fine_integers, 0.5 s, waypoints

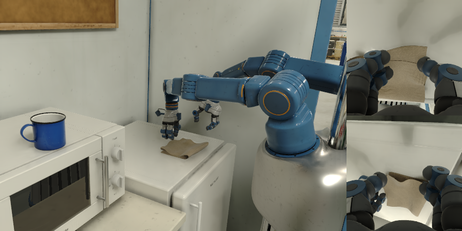R 591 178 946, 15 27 -95, -70 -66 -29, 50, tips 0 -37 115, 16 36 117, -15 36 117. L 592 332 896, -14 -2 -99, 70 -71 -8, 38, tips 0 31 116, 15 -29 117, -16 -29 117. Camera -715 722 1426, 91 -27 -31, -27 -96 5
59080,17807,94598,-26091,11045,-438,5031,0,-3721,11549,1551,3577,11693,-1504,3562,11743,59158,33200,89566,-28657,-11833,2190,3769,0,3096,11567,1521,-2942,11726,-1550,-2924,11746

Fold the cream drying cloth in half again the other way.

59086,17820,94585,-26094,11045,-439,5043,0,-3798,11467,1550,3599,11695,-1514,3552,11749,59387,33278,86889,-28661,-11832,2160,3813,0,3058,11548,1521,-2934,11737,-1550,-2892,11729
